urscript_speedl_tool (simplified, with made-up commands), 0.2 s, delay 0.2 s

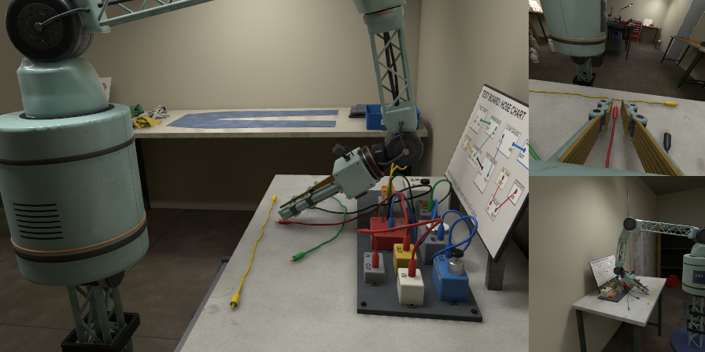R 43 468 1135, -83 53 18, 21 0 98, 22. Base. Camera 501, -2 31 95, 100 5 0

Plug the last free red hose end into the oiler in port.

speedl(in_tool([-0.020, 0.000, 0.013, 0.00, 0.00, 0.00]), a=5)
rq_move(224)
set_base([0.000, 0.000, 0.00])
